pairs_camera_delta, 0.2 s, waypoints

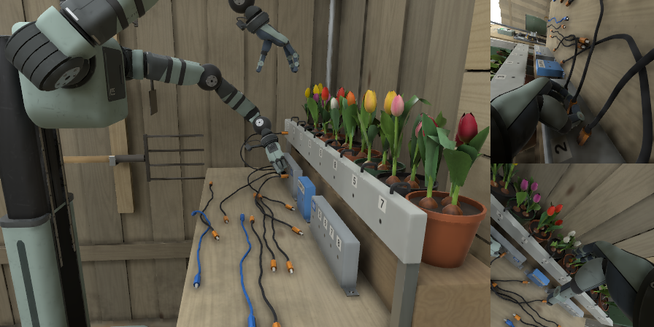R 87 -265 943, 0 97 26, 100 -2 5, 81, tips 13 -10 103, 18 89 104, 3 90 105, -11 90 102. L 130 42 1215, 42 87 25, -4 -26 97, 1, tips 16 -30 89, 16 -48 91, 5 -38 52, -9 -37 46. Base. Camera 1198, -1 -97 -26

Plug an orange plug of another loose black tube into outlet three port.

R: position x=+1 y=+0 z=+0 rotation rx=+0.0 ry=+0.0 rz=+0.1 | L: position x=+3 y=-1 z=+0 rotation rx=+0.0 ry=+0.1 rz=-0.4 grip=-1 thumb thumb_x=+1 thumb_y=-21 thumb_z=-13 index index_x=+6 index_y=+22 index_z=-18 middle middle_x=+0 middle_y=+0 middle_z=+0 ring ring_x=+0 ring_y=+0 ring_z=+0 | base forward=+0 left=+0 turn_left=+0.0
